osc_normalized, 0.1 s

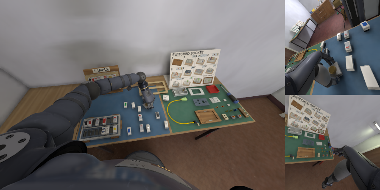R 360 -471 351, 0 0 -100, 97 -25 0, 96, tips 15 -12 123, 21 106 124, 4 106 125, -13 107 122, -28 104 102. L 495 69 30, 0 0 -100, 68 73 0, 47, tips 15 -15 124, 24 -77 126, 6 -77 126, -10 -40 66, -21 -39 59. Base. Camera 122 16 656, 59 14 -80, 23 -97 0

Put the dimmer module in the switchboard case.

[0.000, 0.000, 0.000, 0.000, 0.000, 0.000, -1.00, 0.000, 0.000, 0.000, 0.000, 0.000, 0.000, 0.000, 0.000, 0.000, 0.000, 0.000, 0.000, 0.000, 0.000, 0.000, 0.000, 0.000, 0.000, 0.000, 0.000, 0.000, 0.35, 0.003, -0.027, -0.005, 0.000, 0.000, 0.000, 0.000, 0.009, -0.006, 0.000, -0.001, -0.009, -0.001, 0.000, -0.013, 0.000, 0.000, 0.000]
